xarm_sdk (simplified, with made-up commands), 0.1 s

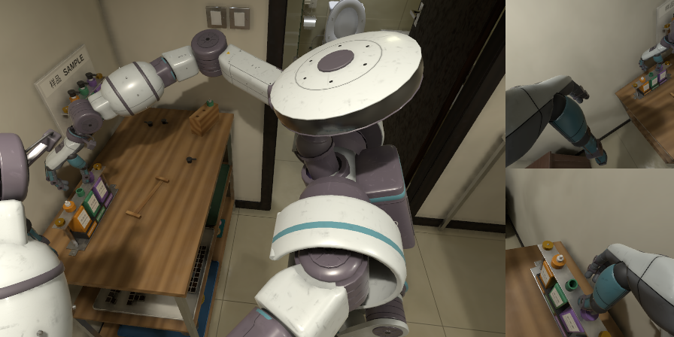R 893 -87 981, 0 0 -100, 82 58 -1, 43, tips 26 26 154, 34 89 155, 9 90 155. L 607 308 1307, 0 0 -100, -100 0 0, 119, tips 21 14 152, 30 -130 154, 6 -130 154. Base. Camera 157 497 1761, 14 -70 -70, -98 -20 1
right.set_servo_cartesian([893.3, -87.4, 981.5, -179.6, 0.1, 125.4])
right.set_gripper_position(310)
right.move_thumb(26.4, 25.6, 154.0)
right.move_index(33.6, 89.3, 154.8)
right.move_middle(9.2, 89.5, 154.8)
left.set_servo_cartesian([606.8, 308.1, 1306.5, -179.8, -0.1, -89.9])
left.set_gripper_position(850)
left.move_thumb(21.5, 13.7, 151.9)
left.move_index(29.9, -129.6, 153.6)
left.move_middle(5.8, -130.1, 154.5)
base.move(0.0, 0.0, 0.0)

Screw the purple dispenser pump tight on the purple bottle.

right.set_servo_cartesian([909.3, -99.9, 981.5, -179.8, 0.2, 125.6])
right.set_gripper_position(267)
right.move_thumb(19.4, 31.6, 153.0)
right.move_index(33.6, 89.2, 154.8)
right.move_middle(9.1, 90.3, 154.4)
left.set_servo_cartesian([607.6, 307.0, 1306.6, -179.8, -0.1, -89.9])
base.move(0.2, 0.0, 0.0)
